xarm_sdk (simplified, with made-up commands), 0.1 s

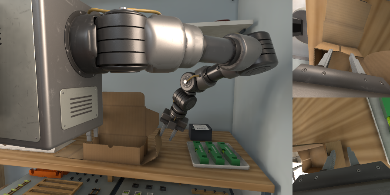R 553 -253 102, 32 41 -86, 8 -91 -41, 36. L 497 96 82, 1 1 -100, 100 7 1, 54. Base. Camera -276 -411 365, 95 29 -10, 29 -96 0
right.set_servo_cartesian([552.7, -253.3, 101.5, -154.7, -18.7, -3.9])
right.set_gripper_position(279)
left.set_servo_cartesian([497.0, 95.9, 82.0, 179.3, -0.3, 94.2])
left.set_gripper_position(415)
base.move(0.0, 0.0, 0.0)

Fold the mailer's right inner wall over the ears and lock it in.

right.set_servo_cartesian([550.3, -223.6, 113.8, -153.3, -24.7, -6.9])
right.set_gripper_position(349)
left.set_servo_cartesian([497.9, 96.7, 70.7, 180.3, -0.1, 94.1])
left.set_gripper_position(422)
base.move(-0.1, 0.0, 0.0)
